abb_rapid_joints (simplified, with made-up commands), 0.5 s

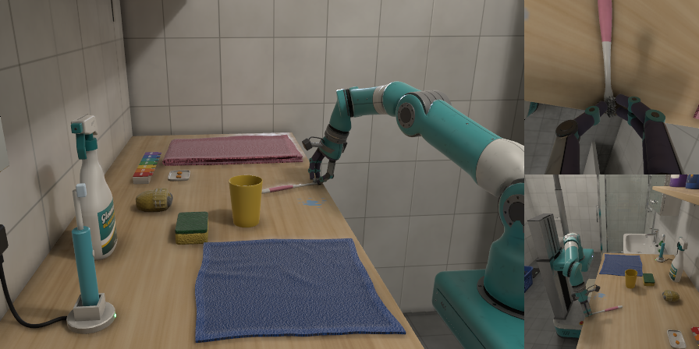R joints 72 65 37 -7 72 -28, 293 -566 18, 27 -22 -94, 34 -89 30, 10, tips 0 -13 122, 10 12 124, -10 12 123. Torso joints 537. Camera 550 626 443, -8 -94 -32, -100 9 0
MoveAbsJ [71.6,64.9,37.4,-7.5,71.8,-28.4], v10, fine, tool0;
g_MoveTo 10.4;
Set_thumb [0.0,-12.7,122.2];
Set_index [9.7,12.2,123.5];
Set_middle [-9.7,12.1,123.3];
Set_torso [536.8];

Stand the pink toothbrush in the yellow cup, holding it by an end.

MoveAbsJ [71.6,64.9,37.7,-7.2,71.4,-28.4], v10, fine, tool0;
g_MoveTo 0.0;
Set_thumb [0.0,1.6,116.7];
Set_index [9.7,-0.5,119.2];
Set_middle [-9.7,-0.6,119.1];
